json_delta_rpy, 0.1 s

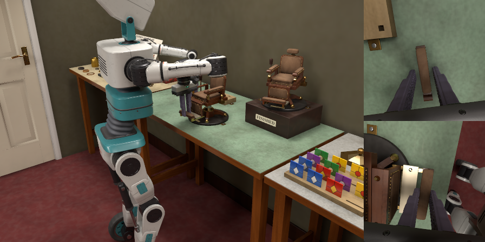R 324 -57 67, 5 1 -100, -98 -21 -5, 21. L 542 321 16, 0 0 -100, -97 -26 0, 37. Base. Camera -349 -1596 753, 35 85 -40, 92 -40 -4

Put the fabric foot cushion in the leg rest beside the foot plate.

{"right": {"grip": 0.31}, "left": {"grip": 0.00}}
